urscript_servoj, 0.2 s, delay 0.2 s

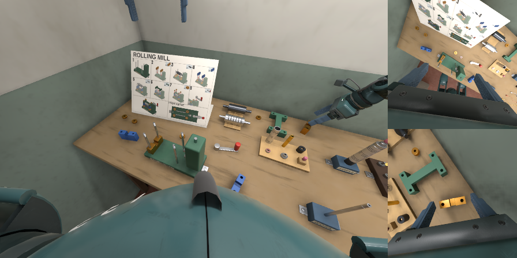R joints 95 58 -114 47 -50 67 -70, 568 -509 77, 28 31 -91, 74 -67 0, 84. L joints 129 13 -100 51 -59 113 -139, 510 117 426, 0 1 -100, 0 -100 -1, 110. Torso joints 407. Base. Head 4 48. Camera 108 5 473, 67 5 -74, 7 -100 0
servoj([1.6517, 1.0177, -1.9973, 0.8129, -0.8726, 1.1610, -1.2180]) # right
rq_move(60) # right
servoj([2.2467, 0.2328, -1.7535, 0.8979, -1.0364, 1.9647, -2.4317]) # left
rq_move(0) # left
set_torso([0.407])
set_base([0.000, 0.000, 0.0000])
set_head([0.0682, 0.8390])

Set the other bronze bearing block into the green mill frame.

servoj([1.6004, 1.0019, -1.9832, 0.7753, -0.8537, 1.1336, -1.2493]) # right
servoj([2.2463, 0.2325, -1.7535, 0.8970, -1.0361, 1.9653, -2.4320]) # left
set_head([0.0678, 0.8368])
